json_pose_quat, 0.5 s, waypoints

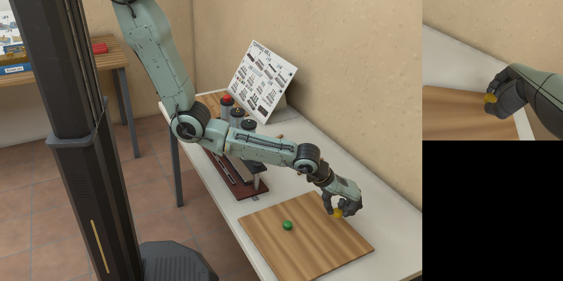R 662 -135 71, 6 0 -100, 99 -9 6, 24, tips 19 32 148, 31 75 150, 8 76 149, -13 50 68. Base. Camera 232 -888 898, 3 82 -58, 100 -5 -2
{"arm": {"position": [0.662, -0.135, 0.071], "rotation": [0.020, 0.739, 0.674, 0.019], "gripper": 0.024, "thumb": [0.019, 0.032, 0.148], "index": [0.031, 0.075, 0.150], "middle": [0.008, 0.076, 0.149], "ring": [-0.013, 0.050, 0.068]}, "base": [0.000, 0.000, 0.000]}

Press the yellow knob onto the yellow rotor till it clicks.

{"arm": {"position": [0.612, -0.077, 0.158], "rotation": [0.017, 0.665, 0.746, 0.018], "gripper": 0.010, "thumb": [0.020, 0.045, 0.145], "index": [0.030, 0.067, 0.148], "middle": [0.008, 0.072, 0.148], "ring": [-0.014, 0.051, 0.068]}}
